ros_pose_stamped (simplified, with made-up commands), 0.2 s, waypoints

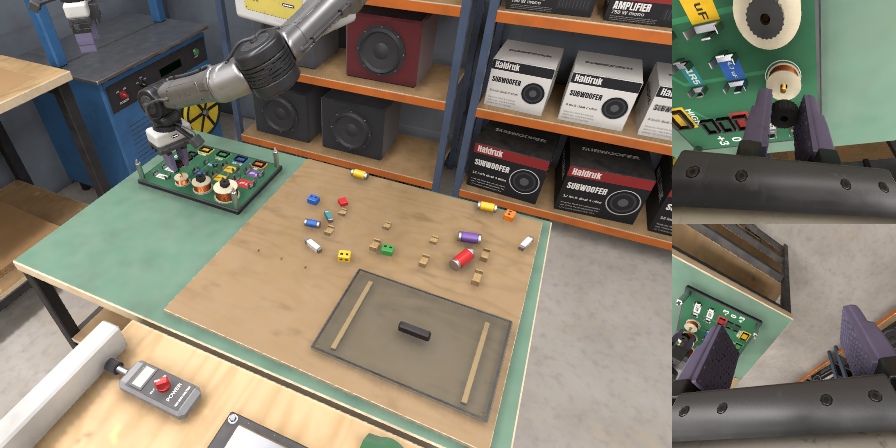R 420 -360 298, 0 1 -100, -57 -82 -1, 94. L 471 -12 80, 0 0 -100, 99 -15 0, 23. Base. Camera 1029 918 744, -60 -46 -66, -60 80 0
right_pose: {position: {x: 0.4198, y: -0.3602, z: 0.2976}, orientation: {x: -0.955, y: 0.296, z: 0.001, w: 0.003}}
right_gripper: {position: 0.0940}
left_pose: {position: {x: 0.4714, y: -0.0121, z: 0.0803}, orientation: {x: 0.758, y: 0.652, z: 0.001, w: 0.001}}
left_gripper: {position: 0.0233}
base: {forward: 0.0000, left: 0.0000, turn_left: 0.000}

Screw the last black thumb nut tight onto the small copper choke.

right_pose: {position: {x: 0.4196, y: -0.3602, z: 0.2974}, orientation: {x: -0.955, y: 0.296, z: 0.001, w: 0.003}}
left_pose: {position: {x: 0.4709, y: -0.0114, z: 0.0728}, orientation: {x: 0.758, y: 0.652, z: 0.001, w: 0.001}}
left_gripper: {position: 0.0000}
base: {forward: 0.0001, left: -0.0002, turn_left: 0.000}
